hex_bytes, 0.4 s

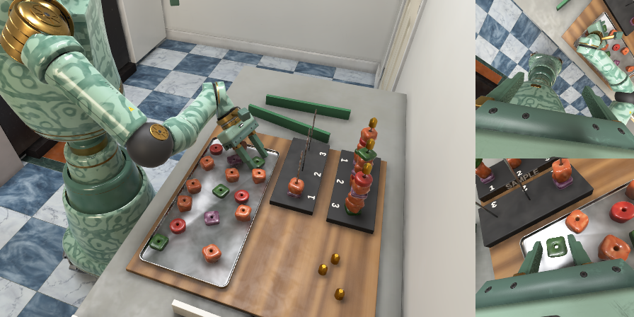R 55 685 714, 57 71 -41, -59 1 -81, 48. L -156 302 904, 0 100 0, 17 0 -98, 110. Base. Camera 1539, 0 69 72, 100 0 0

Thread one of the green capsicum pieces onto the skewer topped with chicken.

8047FD802800800800BFD800800800800800800000800800800
